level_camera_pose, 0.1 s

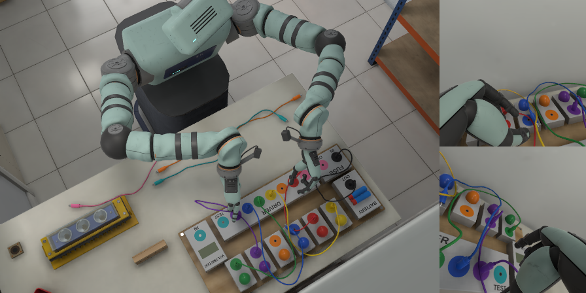R 24 1224 346, 0 100 -5, 0 -5 -100, 61, tips 12 -11 103, 13 89 104, 5 36 62. L 196 1178 379, -48 78 -41, -64 0 77, 11, tips 13 -23 104, 13 -56 105, 5 -37 62. Base. Camera 2180, -1 92 39, 100 1 0
R506806337500600495500495400061t500500500i500500500m500500500 L549795345452578459436500577011t500500500i500500500m500500500 B500500500

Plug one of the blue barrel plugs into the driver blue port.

R505805336500600495500495400042t501515502i499486502 L548795344453578460438503578014t500502500i500498500m500501501
